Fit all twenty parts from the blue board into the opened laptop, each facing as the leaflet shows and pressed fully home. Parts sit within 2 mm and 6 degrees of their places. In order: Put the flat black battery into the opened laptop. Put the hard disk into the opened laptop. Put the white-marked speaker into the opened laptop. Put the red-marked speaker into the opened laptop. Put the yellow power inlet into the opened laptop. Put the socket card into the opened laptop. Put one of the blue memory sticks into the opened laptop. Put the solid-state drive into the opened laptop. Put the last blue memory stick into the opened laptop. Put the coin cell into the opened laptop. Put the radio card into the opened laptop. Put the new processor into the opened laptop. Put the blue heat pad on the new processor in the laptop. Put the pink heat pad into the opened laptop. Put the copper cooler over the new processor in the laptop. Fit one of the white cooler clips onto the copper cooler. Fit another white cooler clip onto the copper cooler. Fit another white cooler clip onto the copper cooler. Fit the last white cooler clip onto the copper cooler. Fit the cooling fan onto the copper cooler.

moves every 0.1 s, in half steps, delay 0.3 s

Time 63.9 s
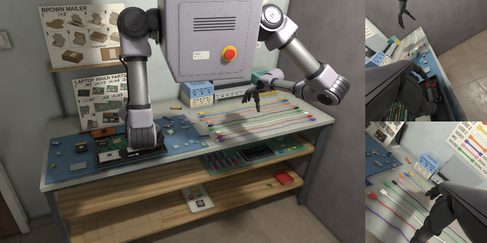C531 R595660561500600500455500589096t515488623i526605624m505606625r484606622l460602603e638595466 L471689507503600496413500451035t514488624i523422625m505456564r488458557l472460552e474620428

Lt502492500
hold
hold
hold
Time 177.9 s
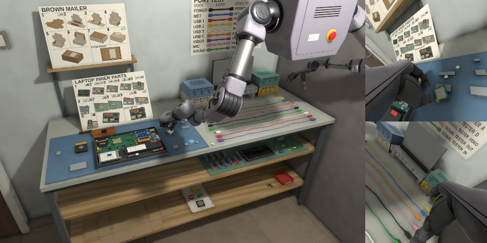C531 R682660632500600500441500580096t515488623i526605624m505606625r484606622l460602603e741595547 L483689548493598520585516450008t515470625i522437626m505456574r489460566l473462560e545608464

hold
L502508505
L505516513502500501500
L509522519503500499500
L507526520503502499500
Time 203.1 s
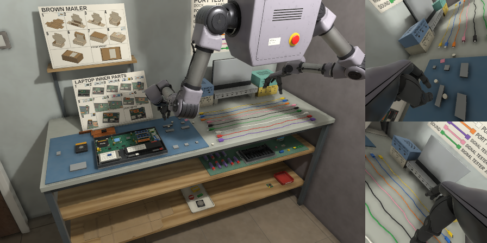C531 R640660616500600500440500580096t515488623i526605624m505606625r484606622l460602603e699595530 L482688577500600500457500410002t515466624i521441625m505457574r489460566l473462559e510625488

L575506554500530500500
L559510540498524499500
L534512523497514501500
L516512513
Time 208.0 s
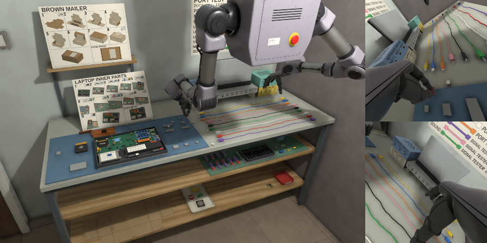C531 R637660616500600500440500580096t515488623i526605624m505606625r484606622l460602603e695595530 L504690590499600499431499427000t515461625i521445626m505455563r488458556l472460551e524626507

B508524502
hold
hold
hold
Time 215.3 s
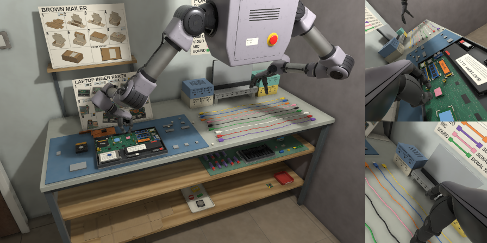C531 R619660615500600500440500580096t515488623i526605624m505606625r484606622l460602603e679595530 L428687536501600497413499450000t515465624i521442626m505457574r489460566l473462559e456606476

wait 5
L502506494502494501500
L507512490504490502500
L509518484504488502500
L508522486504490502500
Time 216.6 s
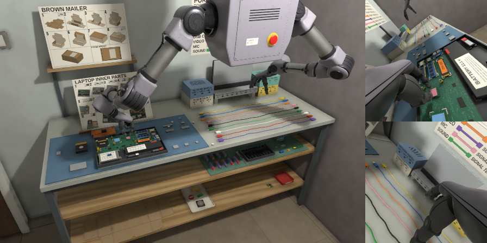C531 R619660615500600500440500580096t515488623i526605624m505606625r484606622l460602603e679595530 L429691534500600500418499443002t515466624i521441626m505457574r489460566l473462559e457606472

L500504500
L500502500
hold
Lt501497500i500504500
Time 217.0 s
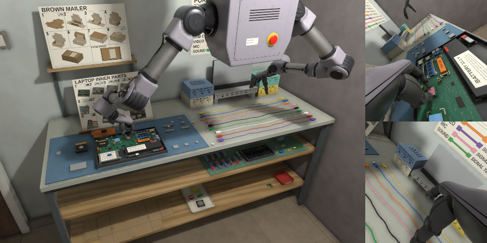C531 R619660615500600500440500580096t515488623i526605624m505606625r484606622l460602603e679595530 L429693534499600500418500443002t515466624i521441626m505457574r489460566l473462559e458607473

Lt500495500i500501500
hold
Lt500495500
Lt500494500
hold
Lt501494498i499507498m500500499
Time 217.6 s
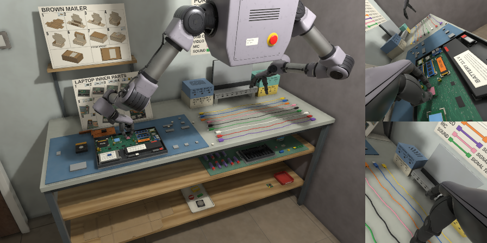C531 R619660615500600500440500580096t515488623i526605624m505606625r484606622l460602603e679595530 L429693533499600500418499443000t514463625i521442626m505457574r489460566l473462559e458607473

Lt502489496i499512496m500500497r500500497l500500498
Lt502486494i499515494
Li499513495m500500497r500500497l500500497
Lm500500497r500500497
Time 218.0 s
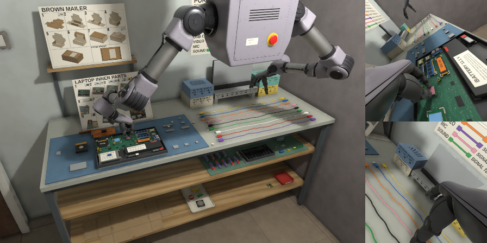C531 R619660615500600500440500580096t515488623i526605624m505606625r484606622l460602603e679595530 L429693533499600500418499443000t515460625i521444625m505457574r489460566l473462559e458607473

Lm500500497l500500498
L500498500m500500497r500500497l500500498
L500490500
L500478500m500500497r500499497l500500498
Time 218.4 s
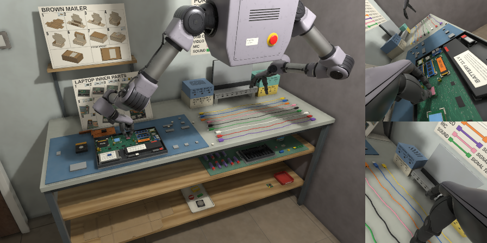C531 R619660615500600500440500580096t515488623i526605624m505606625r484606622l460602603e679595530 L429693534499600500418500443000t514460624i521444625m505457570r489460562l473462556e458607473

L499472502
L500472500m500500497r500499498l500499498
L500482500
L498492499m500499498r500499499l500499498
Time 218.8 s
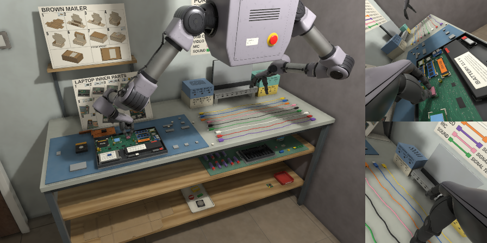C531 R619660615500600500440500580096t515488623i526605624m505606625r484606622l460602603e679595530 L429690534499600500418499443000t514460624i521444626m505457566r488459558l473462554e457605470

hold
hold
L500504500498498499500m500499499r500499499l500499499
L500510500496496498500
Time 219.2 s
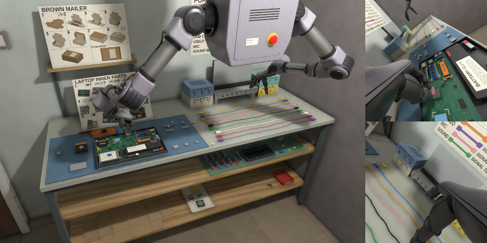C531 R619660615500600500440500580096t515488623i526605624m505606625r484606622l460602603e679595530 L429687534499600500418499443000t514460624i521444626m505456563r488458557l473461552e455603468

L499512502494496498500
L497512501494498498500
hold
hold
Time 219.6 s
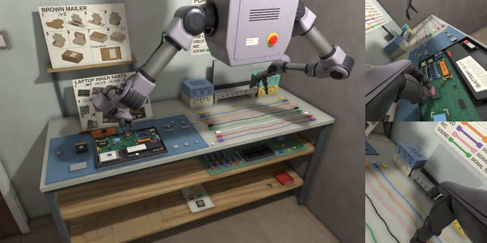C531 R619660615500600500440500580096t515488623i526605624m505606625r484606622l460602603e679595530 L429688534501600497419499441000t514460624i521444626m505455563r488457556l472460551e456605470

hold
hold
hold
hold
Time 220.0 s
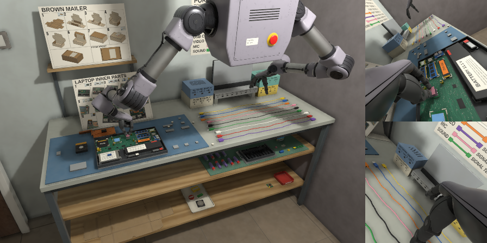C531 R619660615500600500440500580096t515488623i526605624m505606625r484606622l460602603e679595530 L429689534501600496419499441000t514460624i521444626m505455563r488457556l472460551e457606472

hold
L500504500t502489496i499511495l500499500
L500508500501502498500t501490497i499510496
L502512501501504498500t501491497i499509497
L502514501500504500500t501492497i499508497
L500514500m500500501
L500510500t501493498r500500501l500501501
L500506500i499507498m500501502
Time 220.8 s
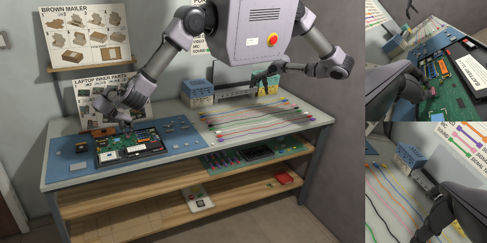C531 R619660615500600500440500580096t515488623i526605624m505606625r484606622l460602603e679595530 L429691534502600497418500442000t514460624i521444626m505455563r488457556l472460551e457607474

L500504500r500501502
Lt501493498l500500501
Lm500500501
hold
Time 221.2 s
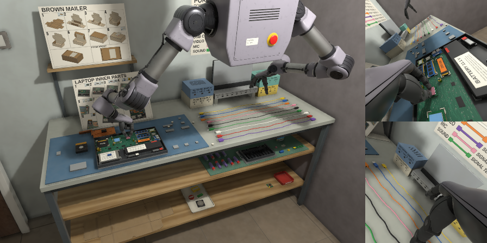C531 R619660615500600500440500580096t515488623i526605624m505606625r484606622l460602603e679595530 L429693534502600497418499443000t514460624i521444626m505455564r488457557l472460552e458608475

hold
Li499506498m500500501
L498500499r500500501l500501501
hold
L500500500t501494498
Lt501497499i500504498m500500502r500501502l500500502
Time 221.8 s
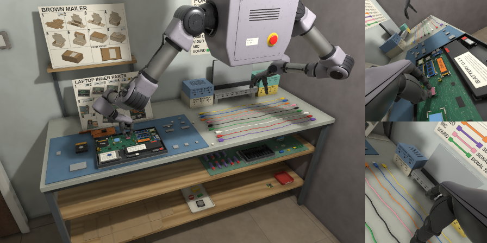C531 R619660615500600500440500580096t515488623i526605624m505606625r484606622l460602603e679595530 L429693534502600497418499443000t514460624i521444626m505456566r488458558l472460553e458608475

Lt501501499i500501499m500501505r500501505l500501504
Lt501504500i500498500m500500506r500501506l500501505
Lt500504500m500500506r500501505l500501504
Lt500504500m500500504
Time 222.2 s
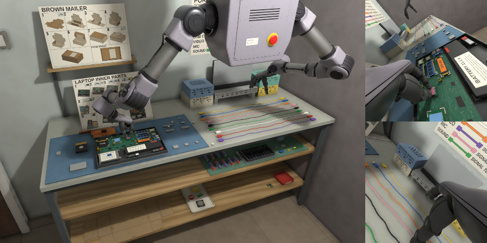C531 R619660615500600500440500580096t515488623i526605624m505606625r484606622l460602603e679595530 L429693534501600497418499443000t515461624i521445625m505456568r489459561l473461555e458608475

Lt500502500l500500501
Lr500500501
L500498500
L500494500
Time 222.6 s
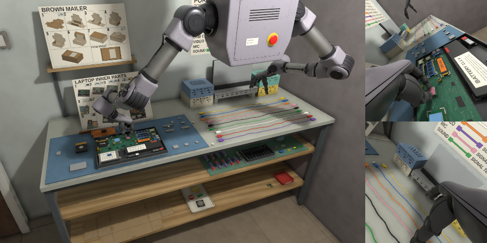C531 R619660615500600500440500580096t515488623i526605624m505606625r484606622l460602603e679595530 L429693534501600497418499443000t515465624i521443626m505456574r489460566l473462559e458608475

L500492500
L497492501
L496490505
L494482508
L493478510
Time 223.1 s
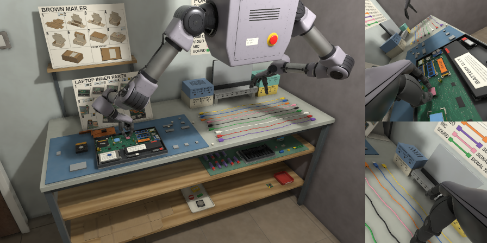C531 R619660615500600500440500580096t515488623i526605624m505606625r484606622l460602603e679595530 L429692534501600496418499443001t515465624i521443626m505456574r489460566l473462559e457607474

L494482508
L495488507
L498494504
L499498502
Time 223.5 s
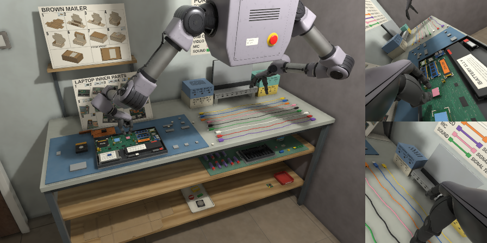C531 R619660615500600500440500580096t515488623i526605624m505606625r484606622l460602603e679595530 L427688535501600496418499443001t515465624i521443626m505456574r489460566l473462559e456606474

hold
hold
Li500499500
L500500500t500505501i501493501m500500504
Lt500519503i502477503m500498521
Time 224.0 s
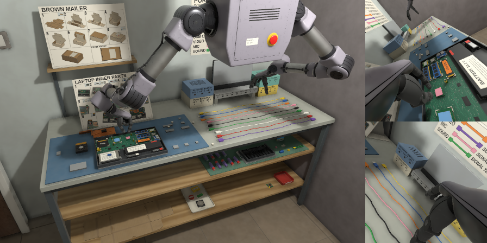C531 R619660615500600500440500580096t515488623i526605624m505606625r484606622l460602603e679595530 L427687536501600497418499443001t515465624i521443626m505456574r489460566l473462559e455606474

Lt500535501i504462501m500477542
Lt500540498i504461498m500445545
Lt500530496i503474496m500446529
Lm500459509
Lm500482500
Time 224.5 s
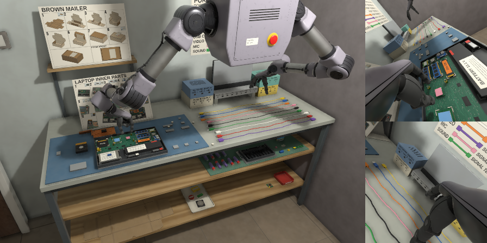C531 R619660615500600500440500580096t515488623i526605624m505606625r484606622l460602603e679595530 L427687536501600497418499443045t515489627i524413629m505447607r489460566l473462559e456606474

hold
hold
hold
hold
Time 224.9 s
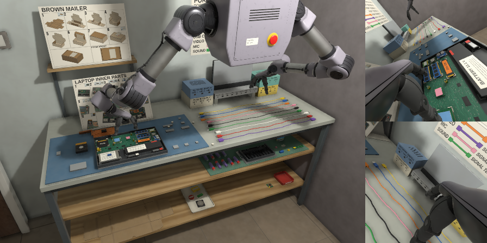C531 R619660615500600500440500580096t515488623i526605624m505606625r484606622l460602603e679595530 L427687536501600497418499443096t515512623i526395624m505395626r489460566l473462559e455606474

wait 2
L500500500499470502500t500493501i499506501m500503500
L500500500499436502500t500489501i499510501m500506500
L500500496499412502500t500487501i499512501m500510500
L498500499498404504500t500488500i499510500m500511500
L489500506501422503500t500489500i499510500m500511500
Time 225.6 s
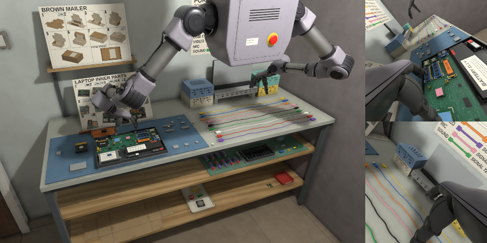C531 R619660615500600500440500580096t515488623i526605624m505606625r484606622l460602603e679595530 L427687536501600496428498431096t515508624i526398625m505395626r489460566l473462559e456603468

L475500513506446502500t500489500i499510500m500511500
L445500522503458503500t500489500i499511500m500511500
L423500528501462503500t500488500i499511500m500511500
L411500536503462503500t500489500i499511500m500511500
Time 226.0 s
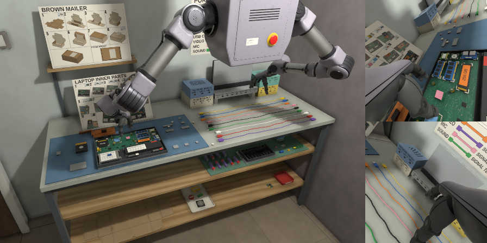C531 R619660615500600500440500580096t515488623i526605624m505606625r484606622l460602603e679595530 L425687537502600496479497402068t515493624i524412626m505409626r489460566l473462559e459600457

L406502536503462503500t500492500i500505500m500511500
L407502534501462503500t500498500i500505500m500505500
L414502533501464503500t500498500m500505500
L434500526501470503500i500504499m500502499r500500499
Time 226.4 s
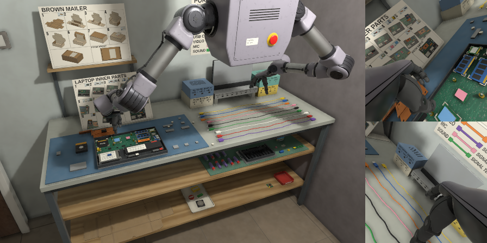C531 R619660615500600500440500580096t515488623i526605624m505606625r484606622l460602603e679595530 L409687543501600498508498400041t515480624i523426626m505422626r489460566l473462559e457604467

L458502517501476503500t500501500i500501500m500502500r500500499
L480502507500486504500t500499500i500501500m500501500
L495500502t500495499i500502500m500503500r500500499l500500499
Lt500499500i500500499m500501500r500500501l500500501
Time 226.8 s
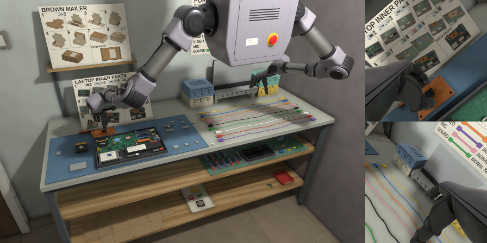C531 R619660615500600500440500580096t515488623i526605624m505606625r484606622l460602603e679595530 L393687549501600500532499405033t515477624i523430625m505428625r489460566l473462559e456607479

L498500499500500500500i500499500r500500501
Ll500500501
hold
hold
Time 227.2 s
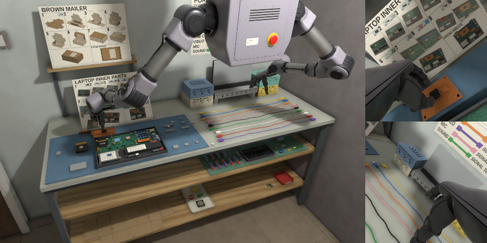C531 R619660615500600500440500580096t515488623i526605624m505606625r484606622l460602603e679595530 L391687550500600500536500407030t515475624i522431625m505430625r489460566l473462559e456607479

L500508500
L500518500500498500500
L499524502
L499524502
L499522502
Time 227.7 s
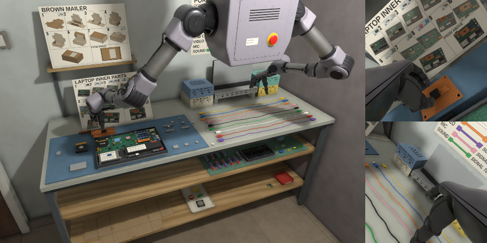C531 R619660615500600500440500580096t515488623i526605624m505606625r484606622l460602603e679595530 L391689549500600500536500407032t515477624i523429625m505430625r489460566l473462560e457608481

L500518500
L501512498
L501506498
L500504500
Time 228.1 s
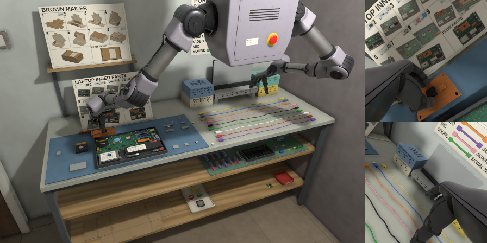C531 R619660615500600500440500580096t515488623i526605624m505606625r484606622l460602603e679595530 L391694550500600500536500407032t515477624i523429625m505430625r489460566l473462560e457609485

hold
hold
Lt500498500i500502500m500502500
Lt500495500i500505500m500505500
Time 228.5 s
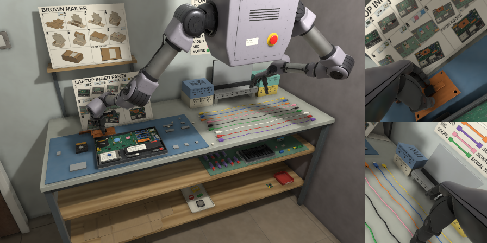C531 R619660615500600500440500580096t515488623i526605624m505606625r484606622l460602603e679595530 L391695550500600500536500407032t515477624i523429625m505430625r489460566l473462560e457609486

Lm500505500
Lt500495500i500505500m500505500
Lt500499500i500505500m500505500
Lt500501500i500505500m500505500
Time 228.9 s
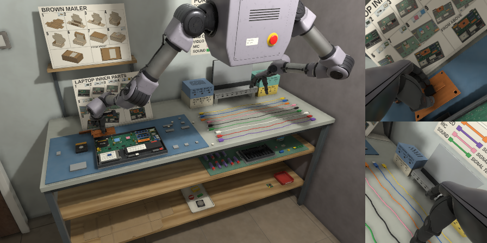C531 R619660615500600500440500580096t515488623i526605624m505606625r484606622l460602603e679595530 L391695550500600500536500407025t515473624i522433625m505434625r489460566l473462560e457609486

Li499505500m500505500
Li499506500m500500499
Lt501494499i500503499m500503499
Lt502481495i499507497m500508496r500500498l500500498
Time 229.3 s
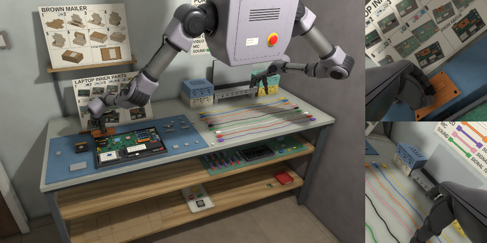C531 R619660615500600500440500580096t515488623i526605624m505606625r484606622l460602603e679595530 L391695550500600500536500407021t515474625i522438626m505438626r489460566l473462560e457609486

Lt503471489i499512494m500513494r500500497
Lt503469488i499515494m500515493l500500497
Li499516494r500500497
Lm500516493r500500497l500500498
Ll500500498
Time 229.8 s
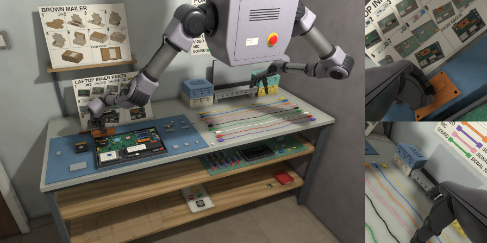C531 R619660615500600500440500580096t515488623i526605624m505606625r484606622l460602603e679595530 L391695550500600500536500407017t515471624i522439625m505439625r489460564l473462558e457609486

Lr500500497l500500498
hold
Lr500499497l500499498
L500496500
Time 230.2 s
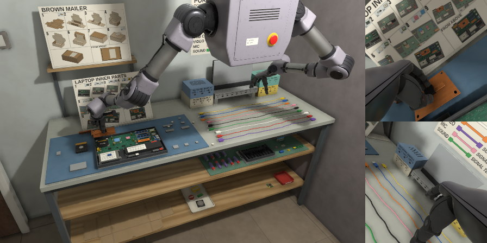C531 R619660615500600500440500580096t515488623i526605624m505606625r484606622l460602603e679595530 L391695550500600500536500407016t515471624i522440625m505440625r489460561l473462556e457609486

L500490500
L500474500r500499498l500499498
L499460502
L498458499
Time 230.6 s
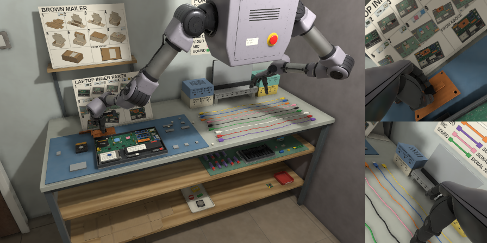C531 R619660615500600500440500580096t515488623i526605624m505606625r484606622l460602603e679595530 L391695550500600500536500407016t514471624i522440625m505440625r488459558l473461553e457609485

L498468499
L497480501
hold
hold
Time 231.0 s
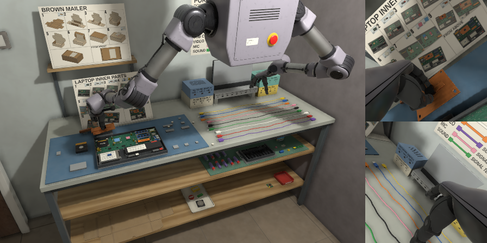C531 R619660615500600500440500580096t515488623i526605624m505606625r484606622l460602603e679595530 L391687550500600500537500407016t514471624i522440625m505439626r488458556l472460552e456607479

hold
L507494494
L518490488499500502500
L543490471498500506500
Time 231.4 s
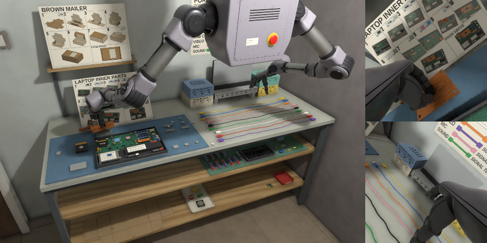C531 R619660615500600500440500580096t515488623i526605624m505606625r484606622l460602603e679595530 L391686550500600500536500407016t514471624i522440625m505439626r488458556l472460552e456607478

L566492457499500508500
L586496446499500508500
L593498444498500510500
L590500447499500508500
